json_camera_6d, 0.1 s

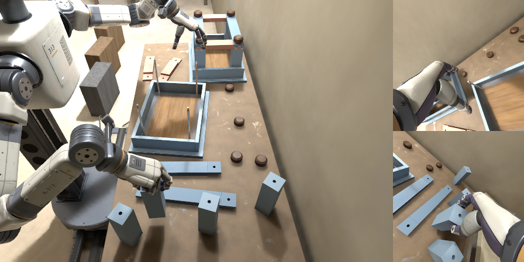R -123 146 707, 1 68 73, 100 -6 4, 45, tips 15 18 124, 24 77 125, 6 77 125, -10 40 59, -21 40 54. L -30 -342 1063, 1 68 73, -100 3 -2, 96, tips 15 12 123, 21 -106 124, 4 -106 125, -13 -107 122, -28 -104 102. Camera 821, -1 -68 -73
{"right": {"position": [-0.123, 0.146, 0.707], "rotation": [-0.068, -0.727, 0.683, 0.998, -0.057, 0.039], "gripper": 0.045, "thumb": [0.015, 0.018, 0.124], "index": [0.024, 0.077, 0.125], "middle": [0.006, 0.077, 0.125], "ring": [-0.010, 0.040, 0.059], "little": [-0.021, 0.040, 0.054]}, "left": {"position": [-0.030, -0.342, 1.063], "rotation": [0.033, 0.729, -0.683, -0.999, 0.030, -0.016], "gripper": 0.096, "thumb": [0.015, 0.012, 0.123], "index": [0.021, -0.106, 0.124], "middle": [0.004, -0.106, 0.125], "ring": [-0.013, -0.107, 0.122], "little": [-0.028, -0.104, 0.102]}}

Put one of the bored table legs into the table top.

{"right": {"position": [-0.132, 0.098, 0.701], "rotation": [-0.232, -0.709, 0.666, 0.973, -0.170, 0.157], "gripper": 0.029, "thumb": [0.016, 0.040, 0.119], "index": [0.023, 0.065, 0.122], "middle": [0.006, 0.066, 0.122], "ring": [-0.010, 0.041, 0.057], "little": [-0.021, 0.041, 0.052]}, "left": {"position": [-0.030, -0.343, 1.063], "rotation": [0.033, 0.729, -0.684, -0.999, 0.030, -0.016], "gripper": 0.096, "thumb": [0.015, 0.012, 0.123], "index": [0.021, -0.106, 0.124], "middle": [0.004, -0.106, 0.125], "ring": [-0.013, -0.107, 0.122], "little": [-0.028, -0.104, 0.102]}}
